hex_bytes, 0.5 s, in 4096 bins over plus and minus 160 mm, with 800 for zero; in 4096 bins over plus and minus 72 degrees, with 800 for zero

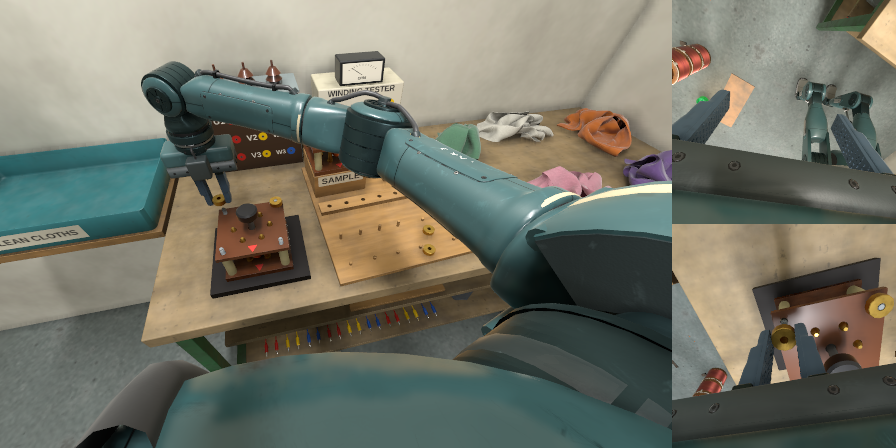R -236 376 416, 0 100 0, 97 0 23, 24. L -468 200 1, 0 100 0, 87 0 50, 110. Base. Head -30 48. Camera 513, 0 74 67, 100 0 0

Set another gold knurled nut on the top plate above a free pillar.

801807902800800800FEA800800800800800800000800800800800800
